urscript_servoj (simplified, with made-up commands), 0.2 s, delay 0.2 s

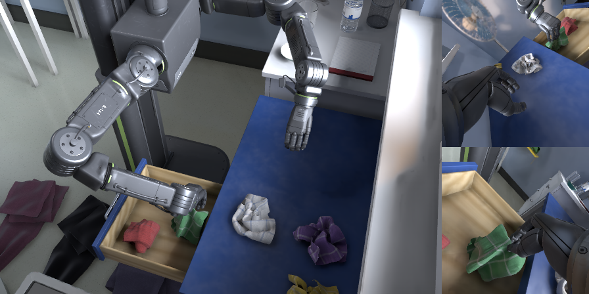R joints 48 101 -82 117 123 -55 -99, 268 -377 114, 0 -3 -100, -7 100 -3, 0, tips 12 29 105, 19 40 105, 3 42 106, -11 39 103, -24 40 92. L joints 98 0 -101 67 122 -51 -36, 512 -164 260, 0 0 -100, 3 100 0, 29, tips 13 -19 104, 18 -60 105, 3 -60 105, -10 -61 102, -23 -63 92. Torso joints 565. Base. Camera 606 -992 1217, -23 60 -77, 95 32 -3
right: servoj([0.8319, 1.7690, -1.4268, 2.0464, 2.1508, -0.9634, -1.7356])
right: rq_move(255)
right: set_thumb([0.012, 0.029, 0.105])
right: set_index([0.019, 0.040, 0.105])
right: set_middle([0.003, 0.042, 0.106])
right: set_ring([-0.011, 0.039, 0.103])
right: set_little([-0.024, 0.040, 0.092])
left: servoj([1.7036, 0.0065, -1.7670, 1.1609, 2.1293, -0.8884, -0.6253])
left: rq_move(163)
left: set_thumb([0.013, -0.019, 0.104])
left: set_index([0.018, -0.060, 0.105])
left: set_middle([0.003, -0.060, 0.105])
left: set_ring([-0.010, -0.061, 0.102])
left: set_little([-0.023, -0.063, 0.092])
set_torso([0.565])
set_base([0.000, 0.000, 0.0000])

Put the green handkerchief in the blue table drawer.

right: servoj([0.7832, 1.6798, -1.4786, 2.0838, 2.1213, -0.8140, -1.6902])
right: rq_move(253)
right: set_thumb([0.015, 0.053, 0.095])
right: set_index([0.016, 0.028, 0.099])
right: set_middle([0.004, 0.034, 0.102])
right: set_ring([-0.011, 0.038, 0.103])
right: set_little([-0.023, 0.040, 0.092])
left: rq_move(162)
left: set_thumb([0.013, -0.018, 0.104])
left: set_little([-0.023, -0.062, 0.091])
set_base([0.000, 0.000, -0.0002])
